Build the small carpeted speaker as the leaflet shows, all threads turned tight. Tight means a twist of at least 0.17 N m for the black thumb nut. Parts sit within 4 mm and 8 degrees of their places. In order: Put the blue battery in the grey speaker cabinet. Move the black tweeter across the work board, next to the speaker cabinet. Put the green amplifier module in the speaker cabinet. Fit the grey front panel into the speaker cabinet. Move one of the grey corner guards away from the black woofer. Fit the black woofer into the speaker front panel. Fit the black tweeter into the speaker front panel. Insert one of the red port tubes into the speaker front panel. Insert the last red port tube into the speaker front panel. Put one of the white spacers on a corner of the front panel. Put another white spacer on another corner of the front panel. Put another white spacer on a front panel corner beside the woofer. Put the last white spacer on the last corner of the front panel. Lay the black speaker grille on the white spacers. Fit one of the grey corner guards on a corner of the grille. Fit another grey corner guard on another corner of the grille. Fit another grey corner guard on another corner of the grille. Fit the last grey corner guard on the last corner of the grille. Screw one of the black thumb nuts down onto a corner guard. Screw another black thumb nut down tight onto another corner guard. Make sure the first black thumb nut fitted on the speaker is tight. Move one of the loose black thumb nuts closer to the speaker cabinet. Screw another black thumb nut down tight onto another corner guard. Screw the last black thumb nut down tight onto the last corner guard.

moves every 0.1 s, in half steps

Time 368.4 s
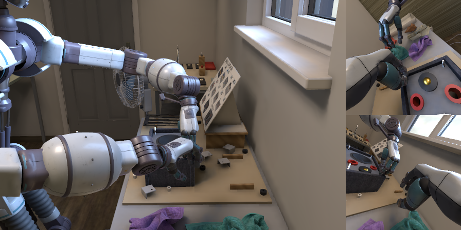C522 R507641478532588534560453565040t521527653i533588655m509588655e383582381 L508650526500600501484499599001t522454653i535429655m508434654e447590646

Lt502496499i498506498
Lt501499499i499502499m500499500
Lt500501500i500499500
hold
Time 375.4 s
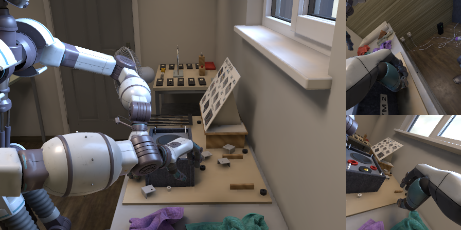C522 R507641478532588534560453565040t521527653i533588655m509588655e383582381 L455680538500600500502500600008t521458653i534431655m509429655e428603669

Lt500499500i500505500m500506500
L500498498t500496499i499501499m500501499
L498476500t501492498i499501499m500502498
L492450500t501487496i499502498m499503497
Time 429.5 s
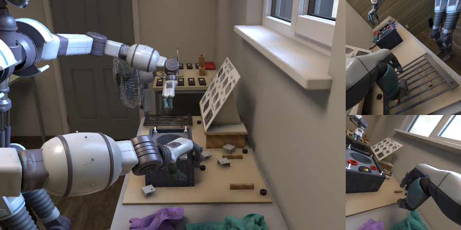C522 R507641478532588534560453565040t521527653i533588655m509588655e383582381 L486666679500600500501500600013t524466633i526418635m508446593e387576707

L496538501500502500500
L496550501
L500548500
L500544500
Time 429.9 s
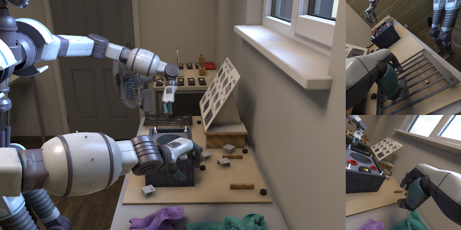C522 R507641478532588534560453565040t521527653i533588655m509588655e383582381 L485675679500600500502500600013t524466633i526418635m508446593e389580706

L500534500
L500518500500500500500
hold
hold
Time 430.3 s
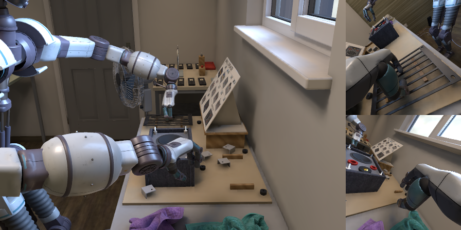C522 R507641478532588534560453565040t521527653i533588655m509588655e383582381 L485679679500600500502500600013t524465633i526418635m508446593e390582705

L500504500t500501501
Lt500499501i500501501
Lt500496501i500504501
hold
Lt500497500i500500499
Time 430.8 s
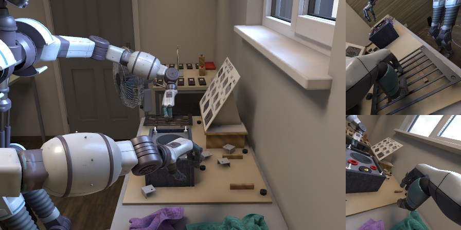C522 R507641478532588534560453565040t521527653i533588655m509588655e383582381 L485679678500600500502500600009t524463634i526420636m508446593e390582705

Lt500502499i500501499
Lt501495497i502508497m500500498
Lt502488494i503516493m500501496
Lt502481492i504520491
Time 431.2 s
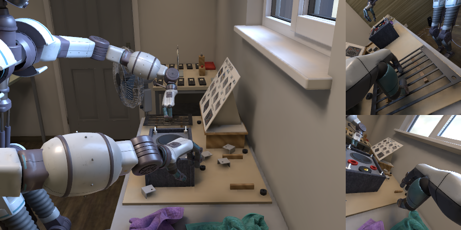C522 R507641478532588534560453565040t521527653i533588655m509588655e383582381 L485679679500600500502500600009t525463633i527420635m508446590e390582705

Lt502481491m501500496
Lt502480491i503520490m501500496
Lm500500496
L500504500500502500500m500500496
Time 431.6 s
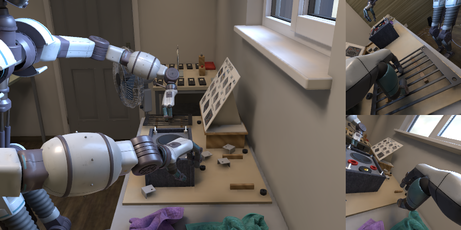C522 R507641478532588534560453565040t521527653i533588655m509588655e383582381 L485679679500600500502500600009t524463633i527421636m509446585e390582705

Le506494500
Lm500500496
hold
Lm500499497
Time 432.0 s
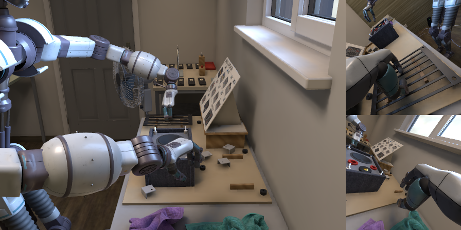C522 R507641478532588534560453565040t521527653i533588655m509588655e383582381 L485679679500600500502500600009t524463633i526421636m509446581e390581705

L500500500
L500476500
L501446496500496500500m500499499
L503422480500490500500
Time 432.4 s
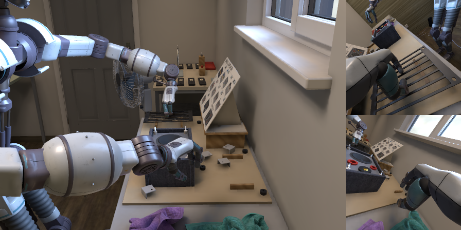C522 R507641478532588534560453565040t521527653i533588655m509588655e383582381 L486672678500600500500500600010t524463634i526421636m509445579e388579706

L499420461500484500500
L500428442500480500500
L502438435500478500500
L502450426500476500500e481476510
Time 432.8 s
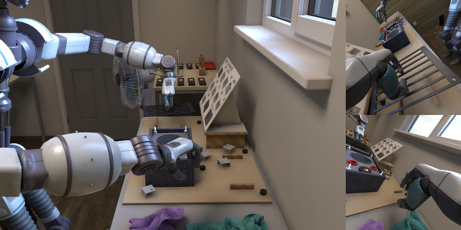C522 R507641478532588534560453565040t521527653i533588655m509588655e383582381 L486658666500600501485499599010t524463634i526421636m509444579e383574709

L504452425498474500500
L503456420498470500500
L501460420498468500500
L502462418498468500500
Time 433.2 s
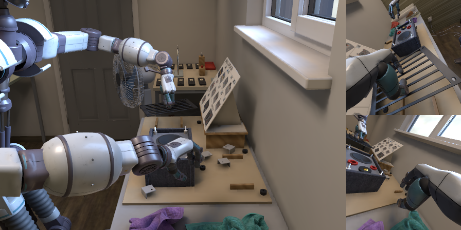C522 R507641478532588534560453565040t521527653i533588655m509588655e383582381 L487649649499600501464499593010t524463634i526421636m509444579e380570711

L502464416498468500500
L503466414499466498500
L503468414499464498500e509486498
L503470414498464500500
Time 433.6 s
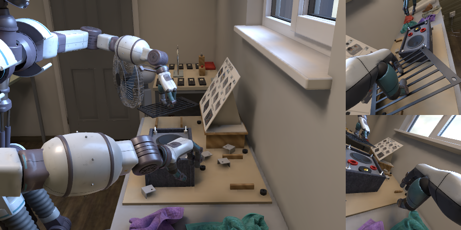C522 R507641478532588534560453565040t521527653i533588655m509588655e383582381 L487643631499600500442499581010t524463634i526421636m509444579e380568711

L501472414498464500500
L501474414500464500500
L503476414500464498500
L503476412499464498500
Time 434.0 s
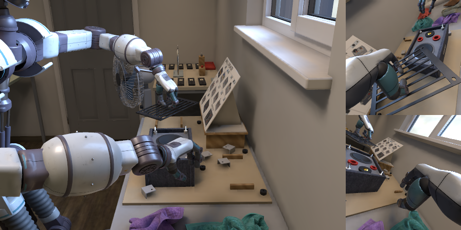C522 R507641478532588534560453565040t521527653i533588655m509588655e383582381 L488638613500600501422499563010t524463634i526421636m509444579e387568708

L503478412498464500500e556502475
L502480410500464500500e566502467
L504484410500464500500e574506461
L502486410500466500500e577512455
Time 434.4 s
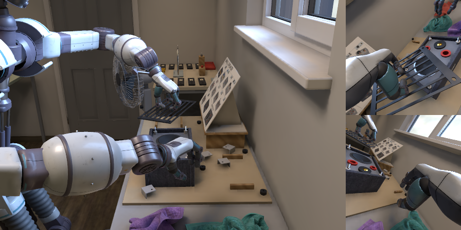C522 R507641478532588534560453565040t521527653i533588655m509588655e383582381 L489634594499600500409499541010t524463634i526421636m509444579e400568702

L502492410500468500500e583516448
L504490410500470498500e585514441
L502494410500472500500e587514433
L502500410500472500500e585516424
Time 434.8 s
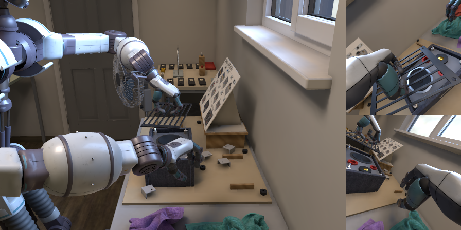C522 R507641478532588534560453565040t521527653i533588655m509588655e383582381 L490633575499600500402499520010t524463634i526421636m509444579e418572689

L504508410500474500500e582520419
L503522414500478498500e574524419
L500538426500482500500e562530425
L500544451500486500500
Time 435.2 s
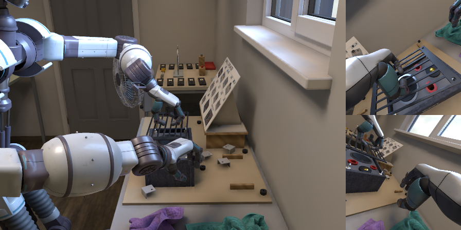C522 R507641478532588534560453565040t521527653i533588655m509588655e383582381 L490638558499600500400499504010t525463634i526421636m509444579e434577673

L501542478500490500500
L500528494
L498514500
hold
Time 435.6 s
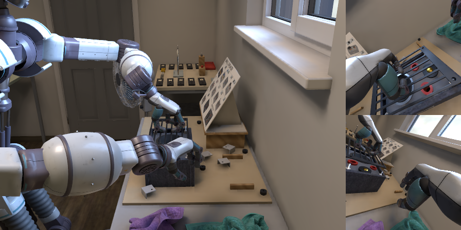C522 R507641478532588534560453565040t521527653i533588655m509588655e383582381 L490644557500600500400500501010t524463634i526421636m509444579e436581669

hold
hold
hold
L502508499
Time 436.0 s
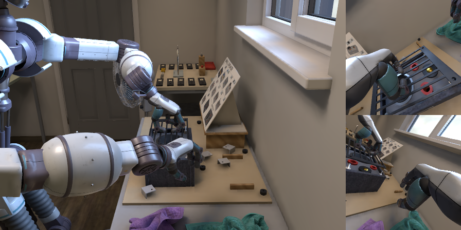C522 R507641478532588534560453565040t521527653i533588655m509588655e383582381 L491644556500600500400500501010t524463634i526421636m509444579e436581669

L503518497498498501500
L503522497
L503518497498498501500
L503510497
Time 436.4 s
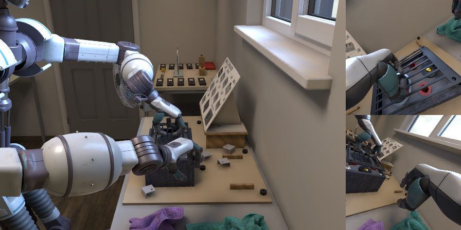C522 R507641478532588534560453565040t521527653i533588655m509588655e383582381 L491649556498600498400498500010t524463634i526421636m509444579e436584668

L500504498
hold
hold
hold
L500498502498500501500
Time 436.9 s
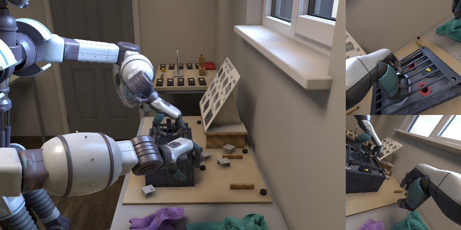C522 R507641478532588534560453565040t521527653i533588655m509588655e383582381 L491649555498600498400498500010t524463634i526421636m509444579e436585668

L499496504497500503500
L499498504e499494506
L498502501e500496502
L498506500
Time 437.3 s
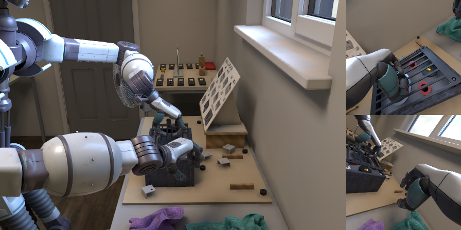C522 R507641478532588534560453565040t521527653i533588655m509588655e383582381 L491649556497600497400497500010t524463634i526421636m509444579e435584669

L500506498
L500508498
L500508500
L500506500
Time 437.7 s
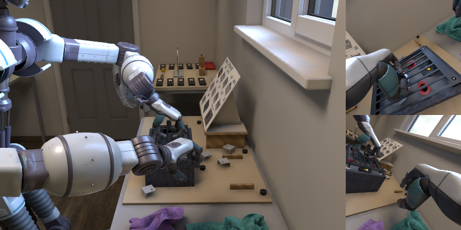C522 R507641478532588534560453565040t521527653i533588655m509588655e383582381 L491651556497600497400497500010t525463634i526421636m509444579e435585669

hold
hold
hold
L500508500
L500520500
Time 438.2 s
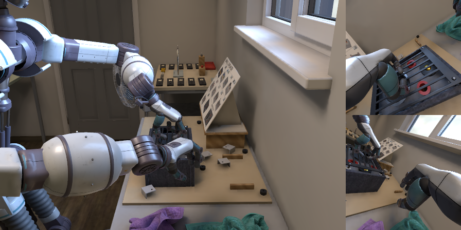C522 R507641478532588534560453565040t521527653i533588655m509588655e383582381 L491652556497600497400497500010t525463634i526421636m509444579e435586669

L500524500
L500520500e500506500
L500510500
hold
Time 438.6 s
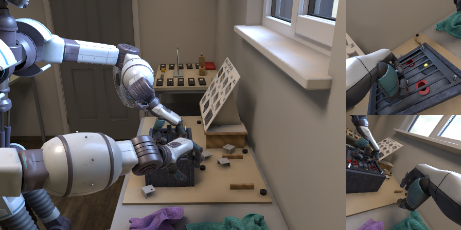C522 R507641478532588534560453565040t521527653i533588655m509588655e383582381 L491656556497600497400497500010t525463634i526421636m509444579e435587668

Lt502479489i503519490
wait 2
Lt502488494i502511495
Lt500499500i500501500
Lt500501500i500499500
hold
Lt500502500i500498500
Lt500502500
L502502500t500503500i499496500
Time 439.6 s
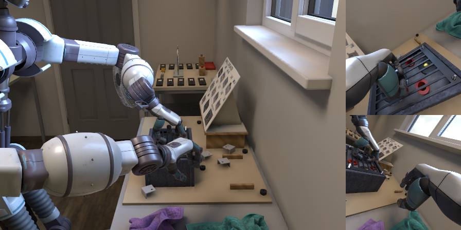C522 R507641478532588534560453565040t521527653i533588655m509588655e383582381 L491656556497600497400497500012t524465634i526420635m509444579e435587668

L502502500i499496500
Li499495501
hold
L500494500
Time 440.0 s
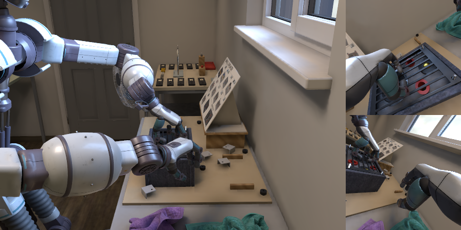C522 R507641478532588534560453565040t521527653i533588655m509588655e383582381 L491656556497600497400497500015t524467634i526418635m509444579e435587668

L501478502
L503464503m500500501
L501454502i500501500m500501506
L500460500t500499500m500500507e503476503
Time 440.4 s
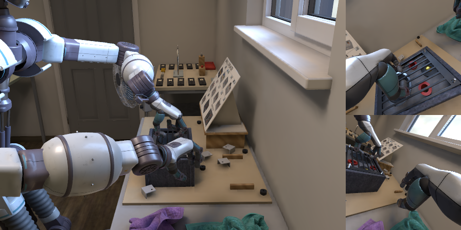C522 R507641478532588534560453565040t521527653i533588655m509588655e383582381 L491648556497600497400497500016t524467634i525416636m509445583e435585669

L502476499i500502499m500500507
L502492500m500500507
L500500500m500501506
Lt500500499
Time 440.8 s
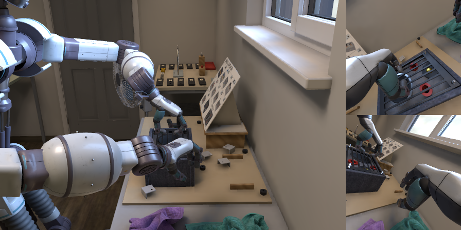C522 R507641478532588534560453565040t521527653i533588655m509588655e383582381 L492646556497600497400497500014t524466634i526417635m509446591e435583669

Lm500500502
hold
R507502512500502502500t500497500i500503500m500503500 L503500513499502498500
R521508540497506503500t500494500i500507500m500507500 L510498544499508496500
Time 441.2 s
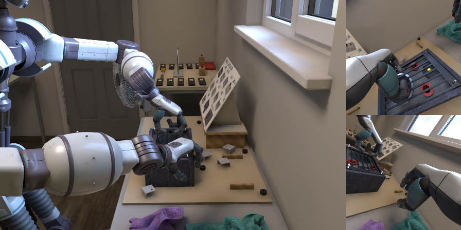C522 R508642479531589534561454564043t521526653i533589655m509590655e384582382 L492646558498600497400498501014t524466633i526417635m509445592e435582670

R532510563495508505500t500492500i500509500m500509500e566480525 L514498567500514492500
R534508570493510504500e569478528 L514498576499518489500
R533504566492510506500e561496530 L513498571497520489500
R530504561494510507500e553530534 L512496569497520487500
